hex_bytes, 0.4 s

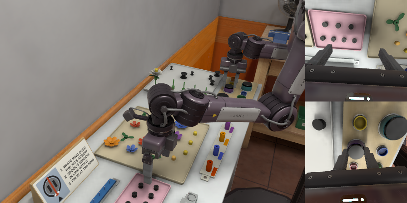R 380 613 1219, 0 100 -1, 97 0 -23, 37. L 39 571 621, 0 100 0, 43 0 90, 110. Base. Camera 662, 2 51 86, 100 -5 0

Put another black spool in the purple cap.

7FC7FF80880080080087A800800800800800800000800800800
